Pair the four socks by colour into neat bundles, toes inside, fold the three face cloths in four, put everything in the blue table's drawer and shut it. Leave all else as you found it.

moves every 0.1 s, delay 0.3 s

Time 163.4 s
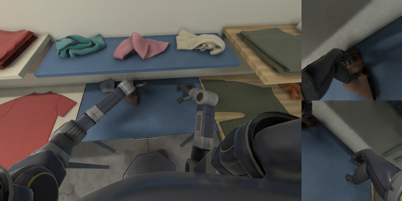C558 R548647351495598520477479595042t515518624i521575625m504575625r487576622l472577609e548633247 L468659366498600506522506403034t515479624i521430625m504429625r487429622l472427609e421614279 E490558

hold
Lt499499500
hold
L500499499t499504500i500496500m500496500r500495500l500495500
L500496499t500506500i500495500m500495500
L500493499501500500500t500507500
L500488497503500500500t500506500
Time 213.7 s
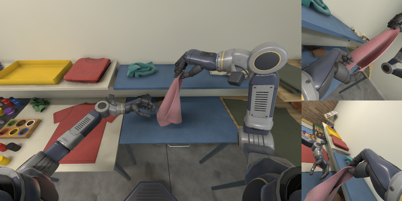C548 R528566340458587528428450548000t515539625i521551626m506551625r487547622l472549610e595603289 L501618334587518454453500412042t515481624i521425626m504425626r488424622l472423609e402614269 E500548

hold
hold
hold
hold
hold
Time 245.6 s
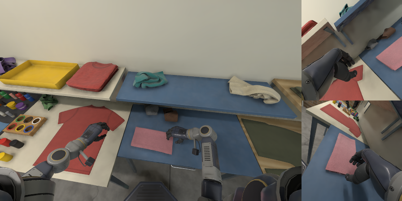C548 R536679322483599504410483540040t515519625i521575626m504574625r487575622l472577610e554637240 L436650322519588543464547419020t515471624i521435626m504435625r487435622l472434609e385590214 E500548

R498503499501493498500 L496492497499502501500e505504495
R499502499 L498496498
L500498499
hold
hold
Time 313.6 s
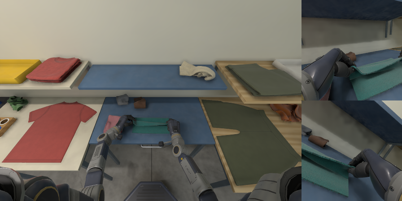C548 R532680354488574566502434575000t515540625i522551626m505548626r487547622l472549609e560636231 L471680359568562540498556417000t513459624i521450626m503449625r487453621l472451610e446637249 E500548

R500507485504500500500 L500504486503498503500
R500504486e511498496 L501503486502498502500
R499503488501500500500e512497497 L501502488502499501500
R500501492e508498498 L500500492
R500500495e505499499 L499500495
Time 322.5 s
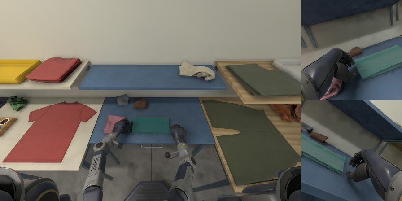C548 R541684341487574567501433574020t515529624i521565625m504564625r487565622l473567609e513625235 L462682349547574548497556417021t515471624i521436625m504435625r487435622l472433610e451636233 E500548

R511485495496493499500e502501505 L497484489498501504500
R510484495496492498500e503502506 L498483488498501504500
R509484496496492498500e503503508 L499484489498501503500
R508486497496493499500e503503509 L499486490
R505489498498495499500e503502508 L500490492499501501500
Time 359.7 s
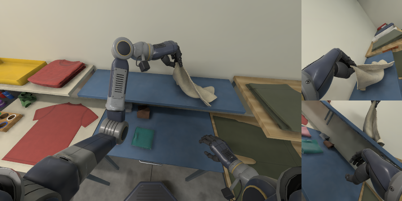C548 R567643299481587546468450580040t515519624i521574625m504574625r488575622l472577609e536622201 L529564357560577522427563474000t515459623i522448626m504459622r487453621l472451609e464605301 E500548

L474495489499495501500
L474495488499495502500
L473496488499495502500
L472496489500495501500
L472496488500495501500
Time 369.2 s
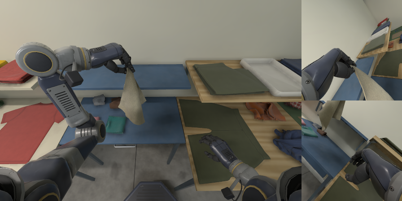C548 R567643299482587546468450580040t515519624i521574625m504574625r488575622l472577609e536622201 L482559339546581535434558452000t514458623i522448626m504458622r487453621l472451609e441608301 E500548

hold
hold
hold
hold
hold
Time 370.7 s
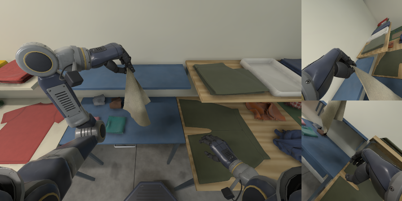C548 R567643299482587546468450580040t515519624i521574625m504574625r488575622l472577609e536622201 L482559339546581535434558452000t514458623i522448626m504458622r487453621l472451609e441608301 E500548

hold
hold
hold
hold
hold
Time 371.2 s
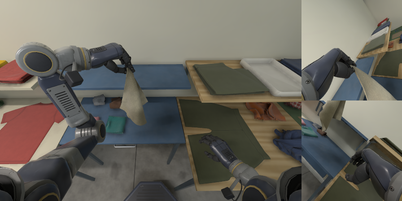C548 R567643299482587546468450580040t515519624i521574625m504574625r488575622l472577609e536622201 L482559339546581535434558452000t514458623i522448626m504458622r487453621l472451609e441608301 E500548

hold
hold
hold
hold
hold
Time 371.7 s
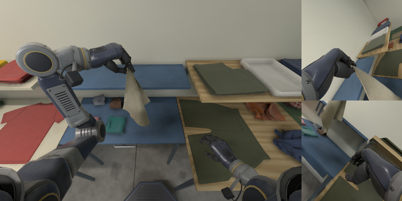C548 R567643299482587546468450580040t515519624i521574625m504574625r488575622l472577609e536622201 L482559339546581535434558452000t514458623i522448626m504458622r487453621l472451609e441608301 E500548

hold
hold
hold
hold
hold
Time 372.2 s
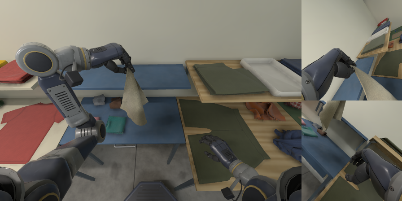C548 R567643299482587546468450580040t515519624i521574625m504574625r488575622l472577609e536622201 L482559339546581535434558452000t514458623i522448626m504458622r487453621l472451609e441608301 E500548

hold
hold
hold
hold
hold
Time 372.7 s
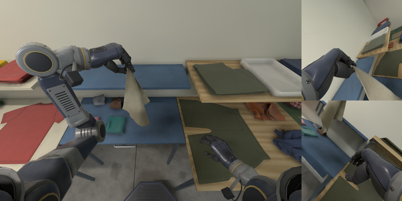C548 R567643299482587546468450580040t515519624i521574625m504574625r488575622l472577609e536622201 L482559339546581535434558452000t514458623i522448626m504458622r487453621l472451609e441608301 E500548

hold
hold
hold
hold
hold
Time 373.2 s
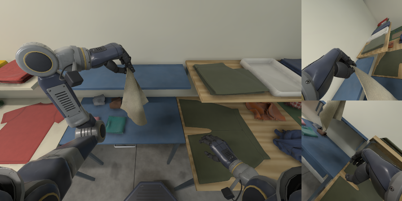C548 R567643299482587546468450580040t515519624i521574625m504574625r488575622l472577609e536622201 L482559339546581535434558452000t514458623i522448626m504458622r487453621l472451609e441608301 E500548

hold
hold
hold
hold
hold
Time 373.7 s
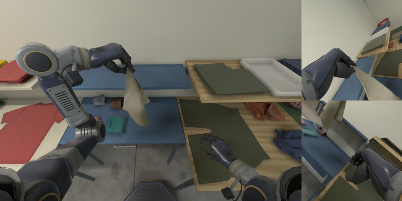C548 R567643299482587546468450580040t515519624i521574625m504574625r488575622l472577609e536622201 L482559339546581535434558452000t514458623i522448626m504458622r487453621l472451609e441608301 E500548

hold
hold
hold
hold
hold
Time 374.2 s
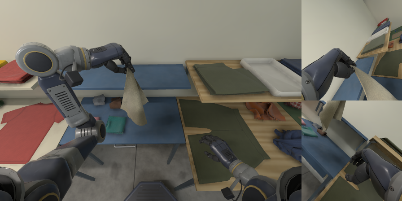C548 R567643299482587546468450580040t515519624i521574625m504574625r488575622l472577609e536622201 L482559339546581535434558452000t514458623i522448626m504458622r487453621l472451609e441608301 E500548

hold
hold
hold
hold
hold
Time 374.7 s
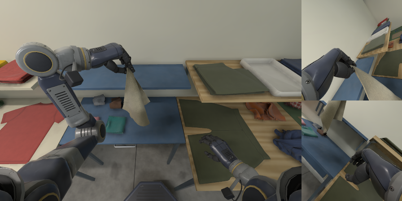C548 R567643299482587546468450580040t515519624i521574625m504574625r488575622l472577609e536622201 L482559339546581535434558452000t514458623i522448626m504458622r487453621l472451609e441608301 E500548

hold
hold
hold
hold
hold
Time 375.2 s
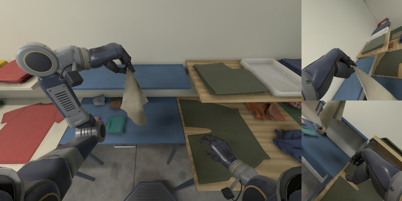C548 R567643299482587546468450580040t515519624i521574625m504574625r488575622l472577609e536622201 L482559339546581535434558452000t514458623i522448626m504458622r487453621l472451609e441608301 E500548

hold
hold
hold
hold
hold
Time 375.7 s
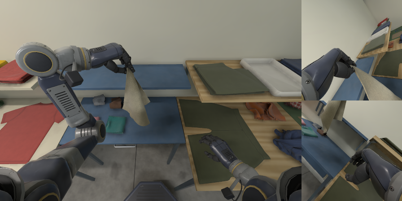C548 R567643299482587546468450580040t515519624i521574625m504574625r488575622l472577609e536622201 L482559339546581535434558452000t514458623i522448626m504458622r487453621l472451609e441608301 E500548

hold
hold
hold
hold
hold
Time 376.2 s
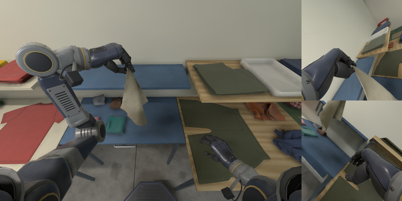C548 R567643299482587546468450580040t515519624i521574625m504574625r488575622l472577609e536622201 L482559339546581535434558452000t514458623i522448626m504458622r487453621l472451609e441608301 E500548

hold
hold
hold
hold
hold
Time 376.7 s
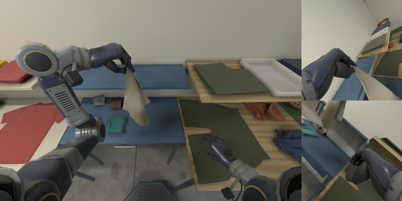C548 R567643299482587546468450580040t515519624i521574625m504574625r488575622l472577609e536622201 L482559339546581535434558452000t514458623i522448626m504458622r487453621l472451609e441608301 E500548

hold
hold
hold
hold
hold
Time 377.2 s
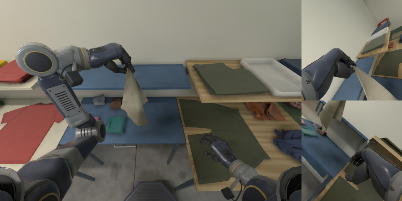C548 R567643299482587546468450580040t515519624i521574625m504574625r488575622l472577609e536622201 L482559339546581535434558452000t514458623i522448626m504458622r487453621l472451609e441608301 E500548

hold
hold
hold
hold
hold
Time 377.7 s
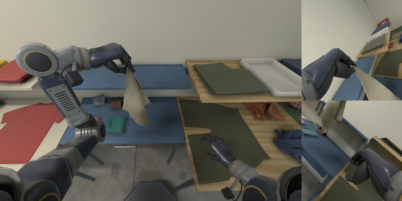C548 R567643299482587546468450580040t515519624i521574625m504574625r488575622l472577609e536622201 L482559339546581535434558452000t514458623i522448626m504458622r487453621l472451609e441608301 E500548

hold
hold
hold
hold
hold
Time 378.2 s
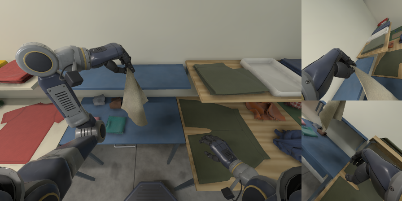C548 R567643299482587546468450580040t515519624i521574625m504574625r488575622l472577609e536622201 L482559339546581535434558452000t514458623i522448626m504458622r487453621l472451609e441608301 E500548

hold
hold
hold
hold
hold
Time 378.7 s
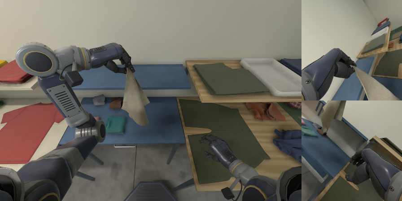C548 R567643299482587546468450580040t515519624i521574625m504574625r488575622l472577609e536622201 L482559339546581535434558452000t514458623i522448626m504458622r487453621l472451609e441608301 E500548

hold
hold
hold
hold
hold
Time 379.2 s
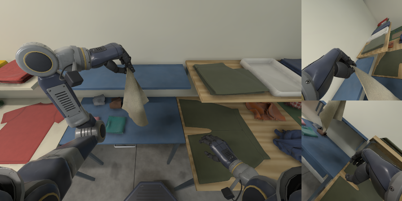C548 R567643299482587546468450580040t515519624i521574625m504574625r488575622l472577609e536622201 L482559339546581535434558452000t514458623i522448626m504458622r487453621l472451609e441608301 E500548

hold
hold
hold
hold
hold
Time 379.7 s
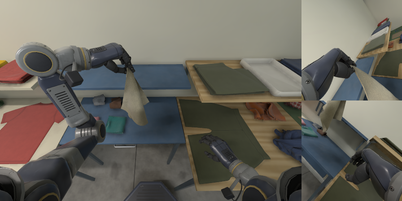C548 R567643299482587546468450580040t515519624i521574625m504574625r488575622l472577609e536622201 L482559339546581535434558452000t514458623i522448626m504458622r487453621l472451609e441608301 E500548

hold
hold
hold
hold
hold
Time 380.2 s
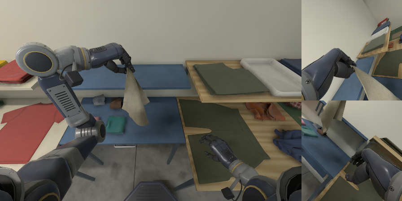C548 R567643299482587546468450580040t515519624i521574625m504574625r488575622l472577609e536622201 L482559339546581535434558452000t514458623i522448626m504458622r487453621l472451609e441608301 E500548

hold
hold
hold
hold
hold
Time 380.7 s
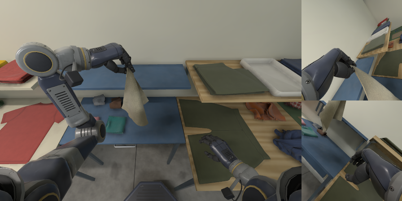C548 R567643299482587546468450580040t515519624i521574625m504574625r488575622l472577609e536622201 L482559339546581535434558452000t514458623i522448626m504458622r487453621l472451609e441608301 E500548

hold
hold
hold
hold
hold
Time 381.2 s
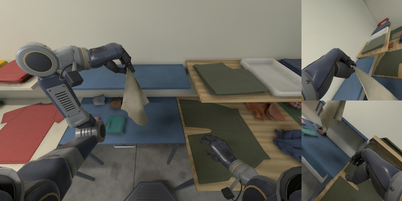C548 R567643299482587546468450580040t515519624i521574625m504574625r488575622l472577609e536622201 L482559339546581535434558452000t514458623i522448626m504458622r487453621l472451609e441608301 E500548

hold
hold
hold
hold
hold
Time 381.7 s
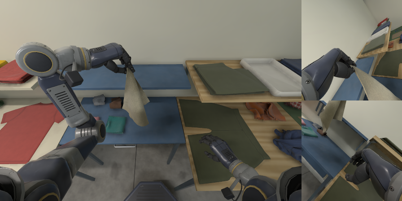C548 R567643299482587546468450580040t515519624i521574625m504574625r488575622l472577609e536622201 L482559339546581535434558452000t514458623i522448626m504458622r487453621l472451609e441608301 E500548

hold
hold
hold
hold
hold
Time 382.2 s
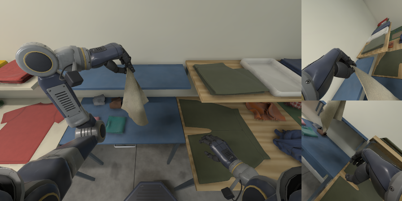C548 R567643299482587546468450580040t515519624i521574625m504574625r488575622l472577609e536622201 L482559339546581535434558452000t514458623i522448626m504458622r487453621l472451609e441608301 E500548

hold
hold
hold
hold
hold
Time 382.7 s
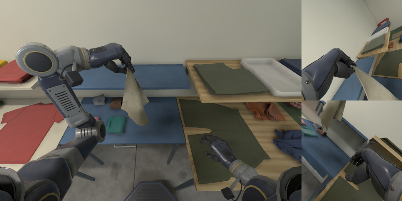C548 R567643299482587546468450580040t515519624i521574625m504574625r488575622l472577609e536622201 L482559339546581535434558452000t514458623i522448626m504458622r487453621l472451609e441608301 E500548

hold
hold
hold
hold
hold
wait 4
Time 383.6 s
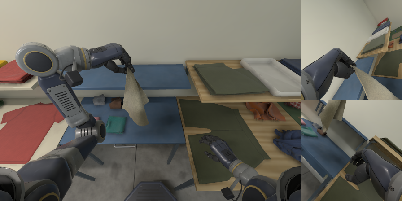C548 R567643299482587546468450580040t515519624i521574625m504574625r488575622l472577609e536622201 L482559339546581535434558452000t514458623i522448626m504458622r487453621l472451609e441608301 E500548

hold
hold
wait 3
R500500500 L500499500 B499500500
R500500502 L500499502 B497500500
R500499505 L500499504 B494500500
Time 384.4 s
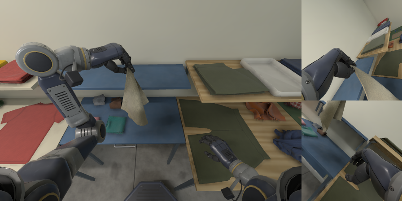C548 R567643299482587546468450580040t515519624i521574625m504574625r488575622l472577609e536622201 L482559339546581535434558452000t514458623i522448626m504458622r487453621l472451609e441608301 E500548

R500499506 L500499505 B492500500
R500499507 L500499506 B491499500
R499499509 L500499509 B489499500
R500500512 L500499512 B488500500
R500500513 L500499512 B487500500
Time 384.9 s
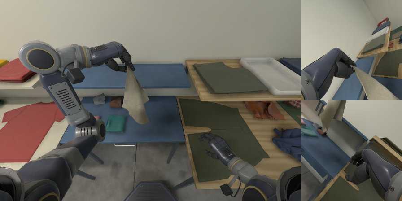C548 R567643301481587546468450580040t515519624i521574625m504574625r488575622l472577609e537623202 L482559342546582535434558452000t514458623i522448626m504458622r487453621l472451609e441608302 E500548

R499499513 L499499512 B486499500
R499499513 L499500513 B484499500
R500499513 L499500513 B484500500
R500499514 L499499513 B485500500
R499500514 L499499514 B485500500
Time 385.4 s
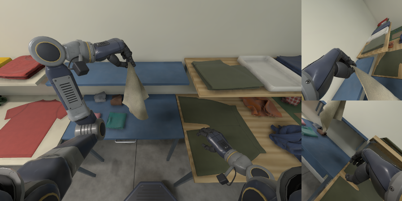C548 R567643309481587546468450580040t515519624i521574625m504574625r488575622l472577609e541627207 L482559349546582535434558452000t514458623i522448626m504458622r487453621l472451609e441606303 E500548

R499500514 L499500515 B485499500
R499499513 L499499513 B486499500
R500499511 L500499510 B488500500
R500500509 L500499509 B489500500
R499500508 L499499508 B490500500
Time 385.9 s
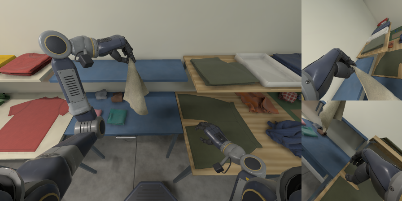C548 R567643317481587546468450580040t515519624i521574625m504574625r488575622l472577609e544630213 L481559357546582535434558452000t514458623i522448626m504458622r487453621l472451609e441604304 E500548

R499500507 L499500506 B492500500
R500499505 L500499504 B494500499
R500499503 L500499503 B496499500
hold
hold
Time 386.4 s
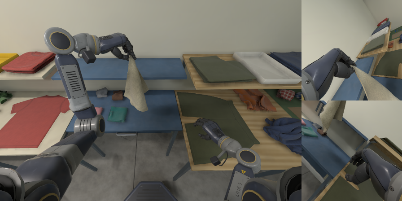C548 R566643322481587547468450580040t515519624i521574625m504574625r488575622l472577609e546632218 L481559363546581535434558452000t514458623i522448626m504458622r487453621l472451609e441603305 E500548

hold
hold
hold
hold
hold
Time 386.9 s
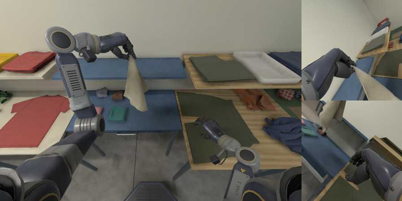C548 R566643323481587546468450580040t515519624i521574625m504574625r488575622l472577609e546633218 L481559363546582535434558452000t514458623i522448626m504458622r487453621l472451609e441603305 E500548

hold
hold
hold
hold
hold
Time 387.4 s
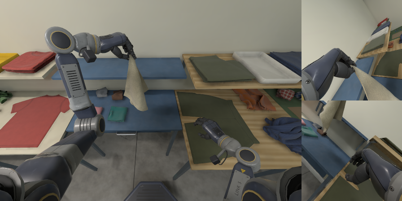C548 R566643323482587546468450580040t515519624i521574625m504574625r488575622l472577609e546633218 L481559363546581535434558452000t514458623i522448626m504458622r487453621l472451609e441603305 E500548

hold
hold
hold
hold
hold
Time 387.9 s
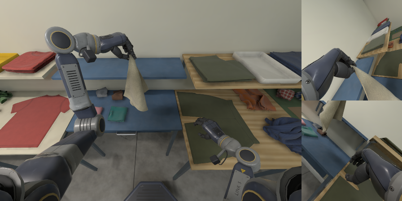C548 R566643323482587546468450580040t515519624i521574625m504574625r488575622l472577609e546633218 L481559363546581535434558452000t514458623i522448626m504458622r487453621l472451609e441603305 E500548

hold
hold
hold
Rt500499500i500501500m500501500r500501500l500501500
R499499499499500501500t500495500i500505500m500505500r500505500l500505500 L500500499500498500500
R498499500499501502500 L501502499500496500500
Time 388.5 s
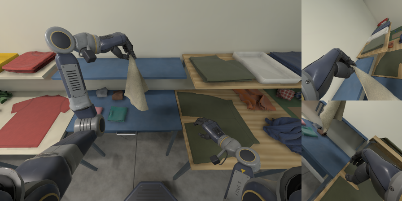C548 R566643323482587546468450580040t515519624i521574625m504574625r488575622l472577609e546633218 L481559363546581535434558452000t514458623i522448626m504458622r487453621l472451609e441603305 E500548

R497500502498502503500 L502504500500494500500
R495500503496503504500 L502506501500491500500
R493499503495503505500 L503508502500488500500
R493499504495504506500 L503508502500486500500
R493500504494504507500 L503508502500485500500
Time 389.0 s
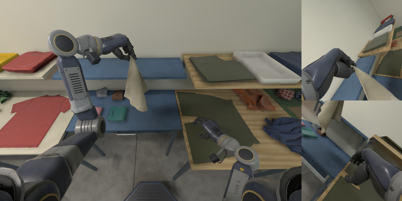C548 R565643324479587544471451582049t515515624i521579625m504579625r488580622l472581609e547633218 L482560364543581538438558447000t514458623i522448626m504458622r487453621l472451609e441604304 E500548

R492500504494504507500 L504508502500485500500
R492499504495505507500 L504508502500486500500
R492499503496505508500 L504508502500486501500
R491499503496505508500 L504508502500486501500
R492500504496505508500 L504508502500486500500
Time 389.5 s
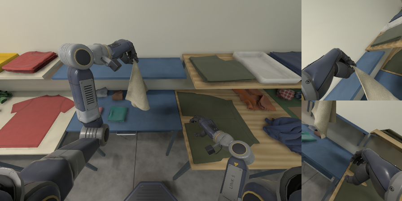C548 R561643326471589536483458589049t515515624i521579625m504579625r488580622l472582609e548634221 L483566366532582548455558432000t514458623i522448626m504458622r487453621l472451609e445610300 E500548

R491500504496505508500 L504507502500485500500
R491500503496505508500 L504507502500485500500
R491499503496506508500 L504507502500486500500
R492500503496506508500 L504506502500486500500
R491500503497506508500 L504506502500485500500
